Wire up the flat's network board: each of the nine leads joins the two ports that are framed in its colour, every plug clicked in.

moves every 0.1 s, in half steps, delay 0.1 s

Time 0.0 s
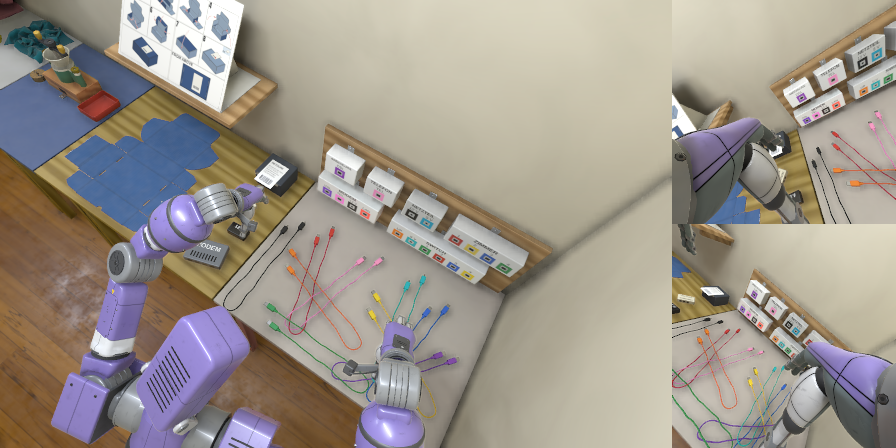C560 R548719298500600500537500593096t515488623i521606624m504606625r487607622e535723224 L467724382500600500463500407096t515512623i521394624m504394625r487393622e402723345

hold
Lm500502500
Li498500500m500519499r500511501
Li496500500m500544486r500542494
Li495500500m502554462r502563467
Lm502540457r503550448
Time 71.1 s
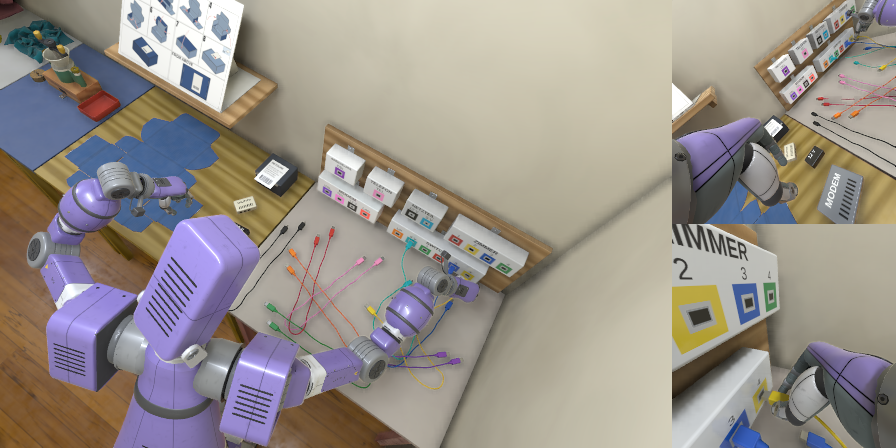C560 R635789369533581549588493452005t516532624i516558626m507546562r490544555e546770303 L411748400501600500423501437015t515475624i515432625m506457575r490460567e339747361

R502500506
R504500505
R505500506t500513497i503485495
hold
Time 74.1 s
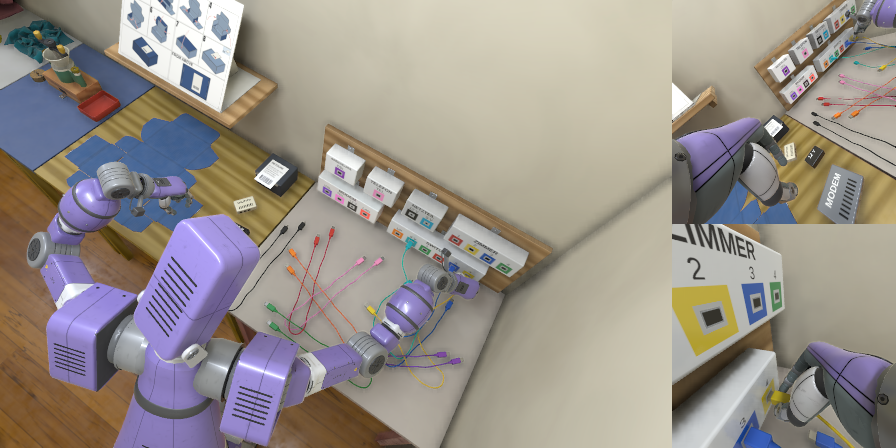C560 R635790371534578552587494451007t512531624i515562626m507545563r490544555e546769306 L411748400501600500423500436015t515475624i515432625m506457575r490460567e339747361

R490510480526506491500t502496500m500497505r500499505
R490510480527506492500t503499500i500503499m500499507r500499505
R490510480524506492500r500499505
R493508488516504495500i500499500m500500503r500499505
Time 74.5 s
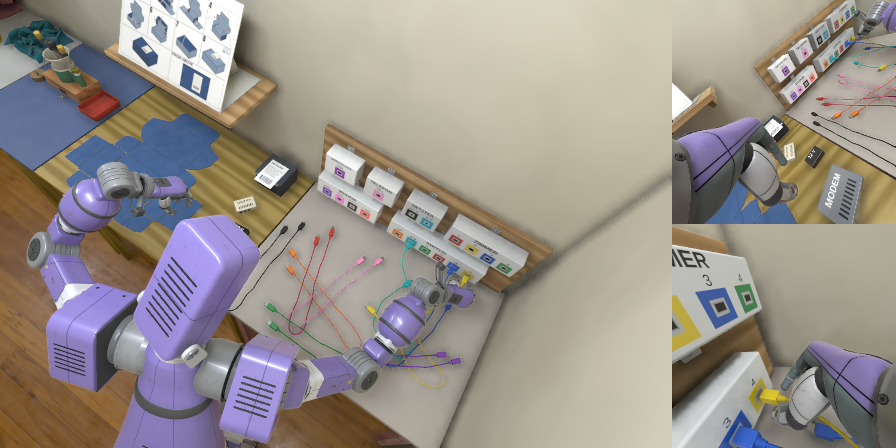C560 R633792367542564565584499446012t514527624i515567625m507543570r490542561e541779296 L411748400501600500423501437015t515475624i515432625m506457575r490460567e339747361

Rm500500502r500499504
Rm500500502
Rm500500502r500499501
hold
Rm499501502
hold
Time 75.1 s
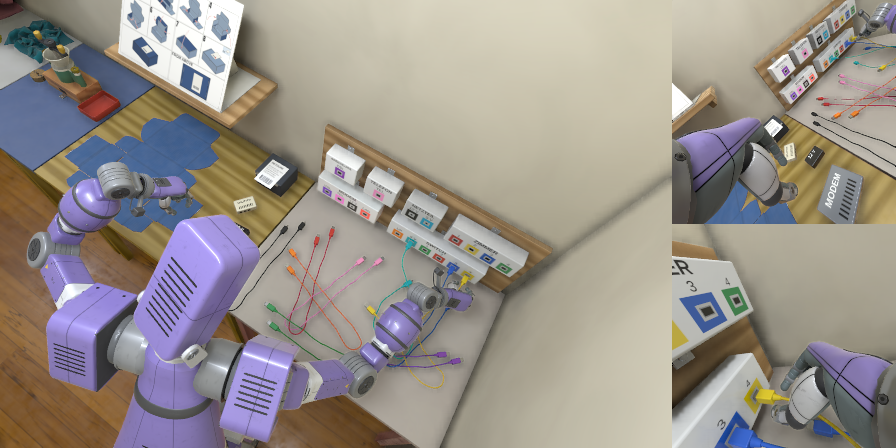C560 R633792366543562566584500446012t515528624i515566625m506543574r490540566e540780295 L411748400501600500423501437015t515475624i515432625m506457575r490460567e339747361

hold
R498496501
R497494502t500502500i500498500
R497494502t500504500i500496500
hold
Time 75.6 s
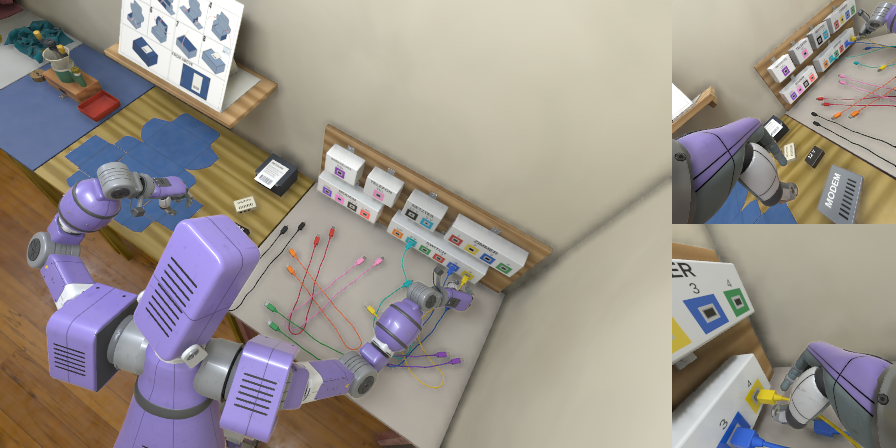C560 R632791367543562566584500446009t515530624i515565625m506543574r490540566e540780295 L411748400501600500423501437015t515475624i515432625m506457575r490460567e339747361

Rt500503500i500496500
Rt500503500i500496500
Rt500503500i500496500
Rt500503500i501495500
